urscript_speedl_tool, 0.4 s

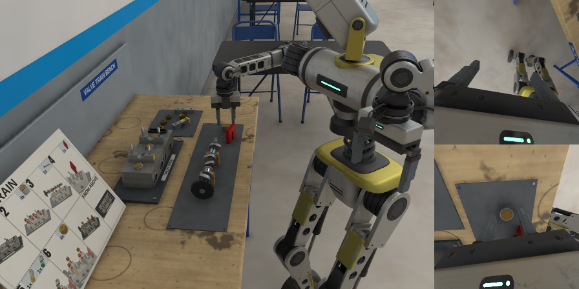R 10 705 1384, 0 100 0, 100 0 5, 45. L 309 453 653, 0 100 0, -46 0 89, 110. Base. Camera 745, -2 50 86, 100 4 0

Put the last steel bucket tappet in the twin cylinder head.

speedl(in_tool([0.001, -0.001, 0.020, 0.00, 0.00, 0.00]), a=5) # right
rq_move(150) # right
speedl(in_tool([0.000, 0.000, 0.000, 0.00, 0.00, 0.00]), a=5) # left
rq_move(0) # left
set_base([0.000, 0.000, 0.000])
